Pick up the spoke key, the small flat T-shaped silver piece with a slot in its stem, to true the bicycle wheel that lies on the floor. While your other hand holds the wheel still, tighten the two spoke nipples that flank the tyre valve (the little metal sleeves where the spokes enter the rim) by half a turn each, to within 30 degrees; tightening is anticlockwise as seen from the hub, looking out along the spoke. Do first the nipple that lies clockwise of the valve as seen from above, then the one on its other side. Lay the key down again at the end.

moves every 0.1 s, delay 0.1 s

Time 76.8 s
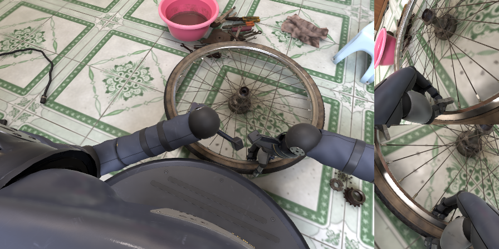C561 R556659299482587453501547588035t515520624i523570626m506569625r490543556l478542551e625578252 L511652329468595500458486410000t515463624i516445626m507455563r490457556l478458551e440624290

L498501502500500499500
L497502504498500498500
L496501505493501494500
L495500505488501490500
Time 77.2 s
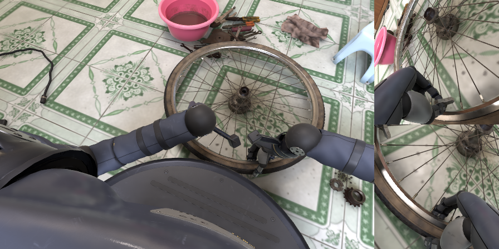C561 R556659299482587454501547588035t515520624i523570626m506569625r490543556l478542551e625578252 L510652330470595499458486410000t515463624i516445626m507455563r490457556l478458551e439624290

L495498505487501489500
L495499505487502488500
L495500505486502488500
L495500506486502488500
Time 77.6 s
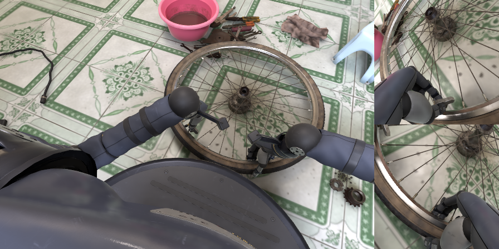C561 R556659299482587454501547588035t515520624i523570626m506569625r490543556l478542551e625578252 L509652332485597481453476415000t515463625i516445626m507455563r490457556l478458551e433623289

L495501506487502487500
L495501505487501487500
L495502505487501489500
L496502505488501490500
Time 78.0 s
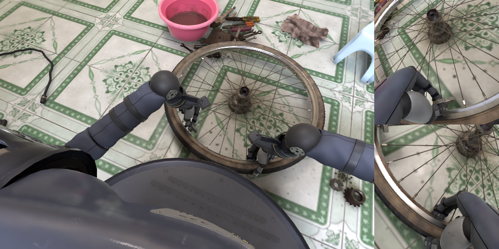C561 R556659299482587454501547588035t515520624i523570626m506569625r490543556l478542551e625578252 L507652333503592461446469422000t515463625i516445626m507455563r490457556l478458551e429621289

L497502504490501490500
L497503503492501492500
hold
L500500501499500499500
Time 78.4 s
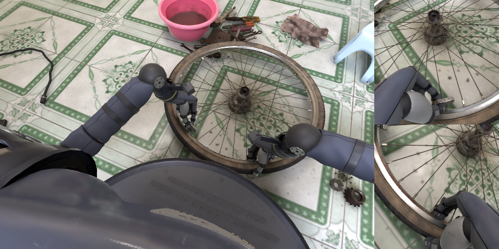C561 R556659299482587454501547588035t515520624i523570626m506569625r490543556l478542551e625578252 L506653334514584447440465428000t515463625i516445626m507455563r490457556l478458551e427621289

hold
hold
Lt503483494i503516493e497498502
Lt504473488i505526487m500501501l500501501e487490511
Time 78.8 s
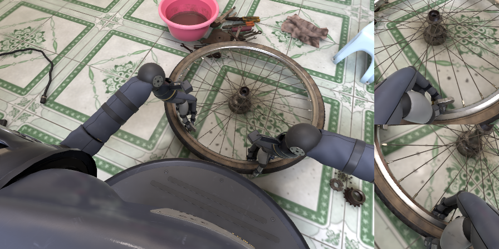C561 R556659299482587454501547588035t515520624i523570626m506569625r490543556l478542551e625578252 L506653335515583446439465429000t515463625i516445626m507455563r490457556l478458551e427621289

Lt505467484i507531482e478482520
Le476478523
Lt505467484i506532482m500500499l500499500e478477524
Le480475524
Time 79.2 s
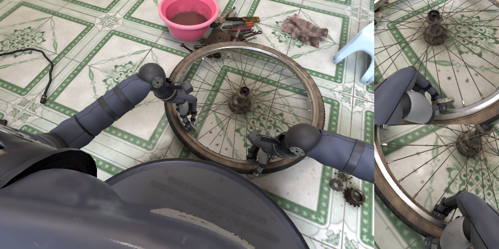C561 R556659299482587454501547588035t515520624i523570626m506569625r490543556l478542551e625578252 L506653335515583446439465429000t515462624i516446625m507456564r490457556l478459551e420615296

Le483475523
Rt504537487 Le486474522
Le488474521
L499500500e491475520
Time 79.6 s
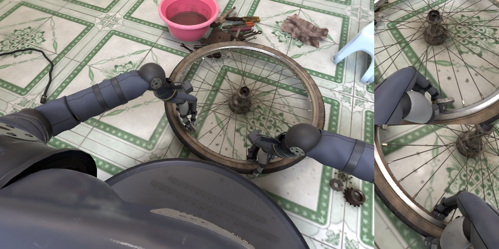C561 R556659299482587454501547588035t515520624i523570626m506569625r490543556l478542551e625578252 L506653335515583446439465429000t515462624i517446626m507455563r490457556l478458551e412604306

Le493476519
Le495476519
Le497476518
Le499477517
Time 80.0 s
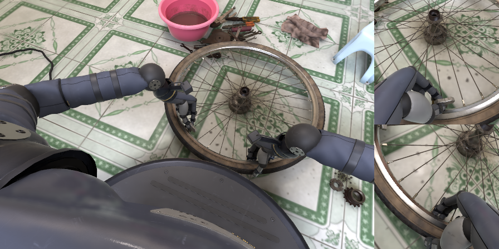C561 R556659299482587454501547588035t515520624i523570626m506569625r490543556l478542551e625579252 L506654334515583446439465429000t515462624i517446626m507455563r490457556l478458551e409593315

Le500478516
Le501479515
Le502479514
Le504479514
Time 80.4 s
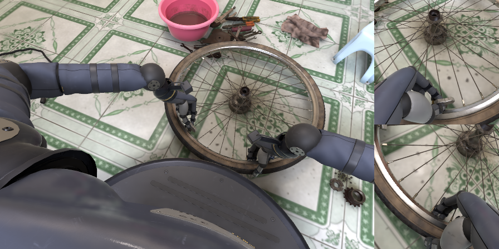C561 R556659299482587454501547588035t515520624i523570626m506569625r490543556l478542551e625578252 L506653334515583446439465429000t515462624i517446626m507455563r490457556l478458551e409583322

Le505480513
Le505481512
Le507479513
Le508478513
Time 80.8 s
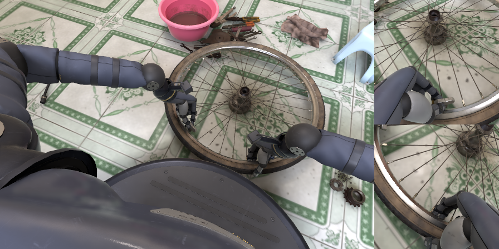C561 R556659299482587454501547588035t515520624i523570626m506569625r490543556l478542551e625579252 L506654335515583446439465429000t515462624i517446626m507455563r490457556l478458551e411574327

L501499500500501501500
L502499499501502504500e508493507
L502500498503501507500
L502501499504499510500
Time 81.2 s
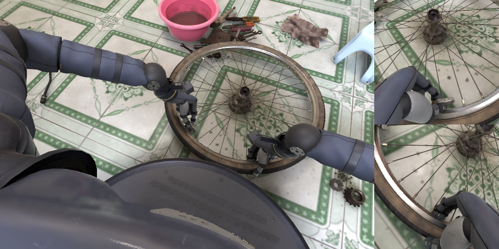C561 R556659299482587454501547588035t515520624i523570626m506569625r490543556l478542551e625579252 L506653334513584447439464429000t515462624i517446626m507455563r490457556l478458551e414568332

L503501497507497512500
L505499495511498512500t506467484i506532482
L506498493513499512500
L506499493514499512500
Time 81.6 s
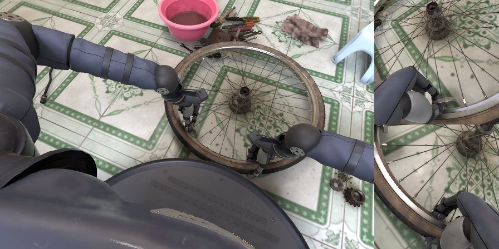C561 R556659299482587454501547588035t515520624i523570626m505569625r490543556l478542551e625578252 L507654334499590456447463424000t515462624i517446626m507455563r490457556l478458551e420568335

Rt504534489i498480494m500483492 L506500493514499512500
Rt505537487i498479493m500481491 L506500493514499512500
L506501493514499512500e536507508
Rm500481492 L507502494513499513500e540506508
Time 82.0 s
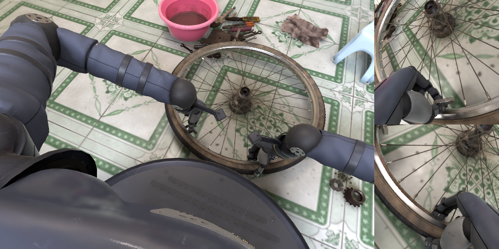C561 R557659299482587453501547588035t514520624i523570626m506569625r490543556l478542551e625578252 L508654332483596476455471415000t514462624i516446626m507455563r490457556l478458551e431571338

L506502494512499515500t508467484
L506503494511500515500
L506504494511500515500
L506505495511500516500
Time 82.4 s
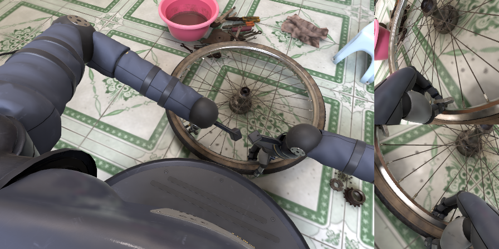C561 R557659299482587453501548588035t514520624i523570626m507569625r490543556l478542551e625578252 L510654331464593494462479410000t514462624i516446626m507455563r490457556l478458551e447574340

L506506495511500516500
L505506495511501516500
L504506496510501513500e536508491
L504506496509500509500
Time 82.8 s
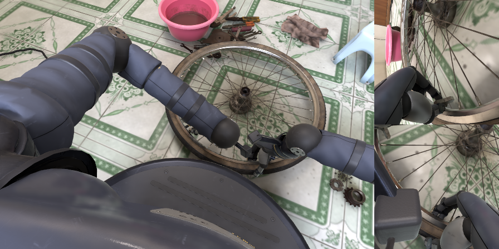C561 R557659299482587453501547588035t515520624i523570626m507569625r490543556l478542551e625578252 L511655330441580511466488407000t515462625i516446625m507455563r490457556l478458551e468579337

L503504497506500505500
hold
L501502498500501501500
Lt508466483i507531483
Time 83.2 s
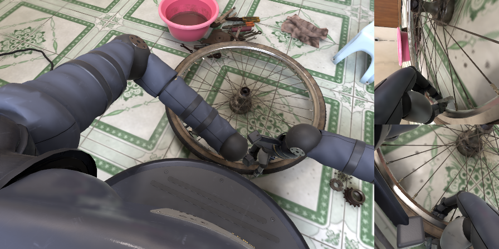C561 R557659299482587454501547588035t515520624i523570626m507569625r490543556l478542551e625579252 L511656330436575517467494406000t515463625i516446625m507455563r490457556l478458551e472581336

hold
hold
hold
hold
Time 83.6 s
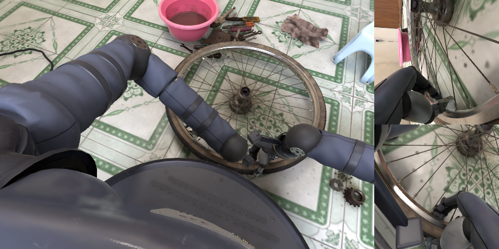C561 R557659299482587453501547588035t515520624i523570626m507569625r490543556l478542551e625579252 L511656330436575518467494406000t516462625i516446625m507455563r490457556l478458551e473581336

hold
hold
L499500499496500495500t506469485i506528485
L498498500493501491500t506474488i505524488
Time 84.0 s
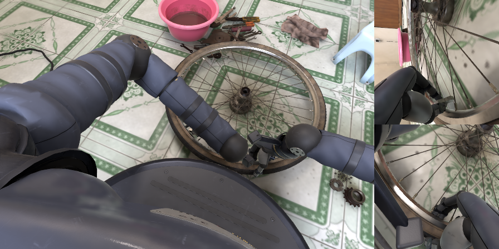C561 R557660299482587453501547588035t515520624i523570626m507569625r490543556l478542551e625579252 L511656330437575518467494406000t516462625i516446626m507455563r490457556l478458551e473581336

L498497501493501490500t505478491i504520491
L498497501493501490500t504481492i503518492
L497497501492501491500t504482493i503516493
L497497501493501493500t503484494i500516493
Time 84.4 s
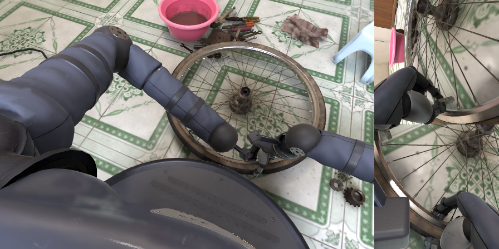C561 R556659299482587453501547588035t515520624i523570626m507569625r490543556l478542551e625579252 L511655330449586510464490407000t517462624i522446626m507455563r490457556l478458551e463578339

L500498499495500496500t502485495
L502498498497500498500t504486495i501514494
L502497496497500497500t504486495i502513495
L502496497497500495500t504486495
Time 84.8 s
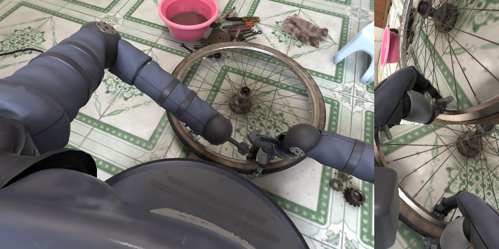C561 R556659299482587453501547588035t516520624i523570626m507569625r490543556l478542551e625579252 L511654329456589504463486408000t516463624i516445626m507455563r490457556l478458551e457576340

L499496500493501492500t503487496e480492503
L496497504489502489500e467488503
L495496506487502487500i502512496e459488501
L495497506487501486500t502487496e458489498
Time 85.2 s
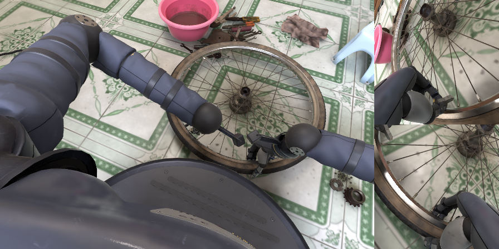C561 R556659299482587453501547588035t516520624i523570626m507569625r490543556l478542551e625579252 L511653330467594494459480411000t517463625i516445626m507455563r490457556l478458551e449573341

L495497507487502486500e459490495
L495497506486502487500
L494498506486502487500
L495498506487502487500
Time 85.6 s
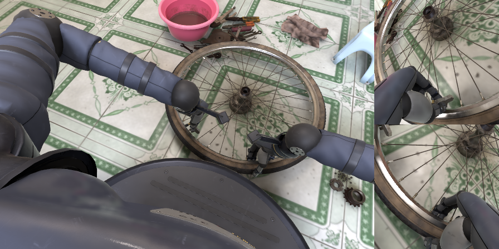C561 R556659299482587453501547588035t516520624i523570626m507569625r490543556l478542551e625578252 L509651331486596474452471418000t517462625i516444626m507455563r490457556l478458551e431569339

L495498506487502487500t501488496i502513495
L495498506488501487500
L497498504492500492500
L499499501497500497500
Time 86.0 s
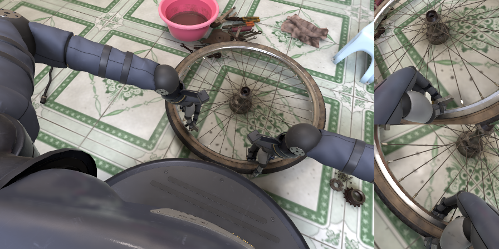C561 R556659299482587453501547588035t516520624i523570626m507569625r490543556l478542551e625578252 L508650333503591458444466424000t517462625i516444626m507455563r490457556l478458551e419567335

hold
hold
L501501499502505499500
L501501499503510499500
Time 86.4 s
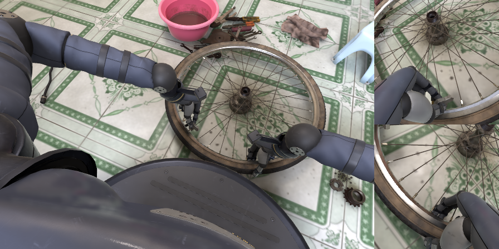C561 R556659299482587453501547588035t516520624i523570626m507569625r490543556l478542551e625578252 L508650333504590457443467425000t517462625i516444626m507455563r490457556l478458551e418566334

L501501500503512499500t500488496
L501501500503511499500
L500501500502506499500
L499501501500502499500
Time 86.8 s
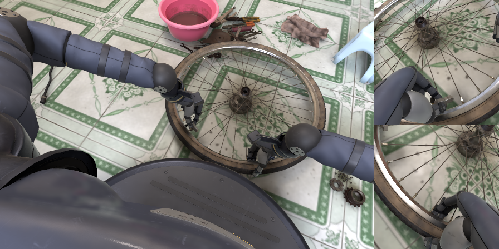C561 R556659299482587453501547588035t516520624i523570626m507569625r490543556l478542551e625578252 L508651333498592461430471434000t516462625i516444626m507455563r490457556l478458551e418566335

L499503502
L498504502498500498500
L497504503493501494500
L496503504488502491500e494496498
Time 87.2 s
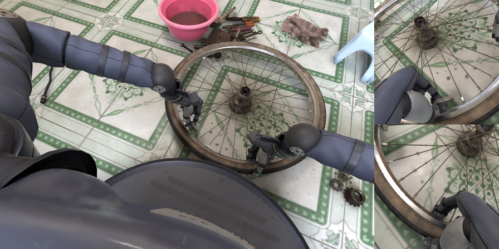C561 R556659299482587453501547588035t516520624i523570626m507569625r490543556l478542551e625578252 L508652334501591458429471436000t516462625i516444626m507455563r490457556l478458551e418566334

L495503505486501489500e494499497
L495504506486501488500e493508494
L496505505487501488500e493517491
L497505504487501488500e494523489
